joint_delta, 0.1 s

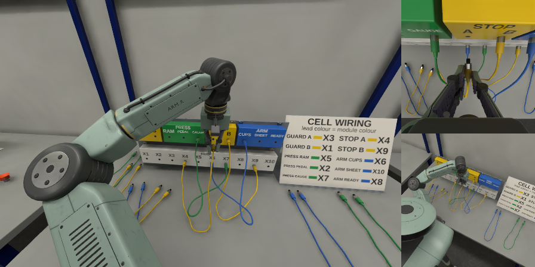R joints -61 113 56 105 -114 -108 -56, 652 13 217, 18 0 -98, 3 -100 1, 14. Torso joints 573. Base. Camera 247 11 482, 88 10 -46, 12 -99 0

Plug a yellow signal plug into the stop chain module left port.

R518500519468527507525486 B500500500
